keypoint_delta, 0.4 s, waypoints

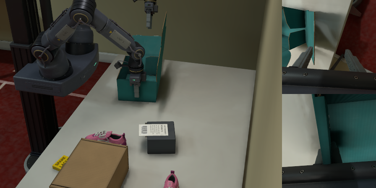R -36 1005 1625, 1 100 0, 13 0 99, 9. L 29 871 2122, -6 88 -47, 11 48 87, 75. Base. Camera 1046, -1 53 85, 100 2 0

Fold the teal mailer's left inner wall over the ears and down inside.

R499508499499500506497500498 L503575511493487446495453470 B500501500
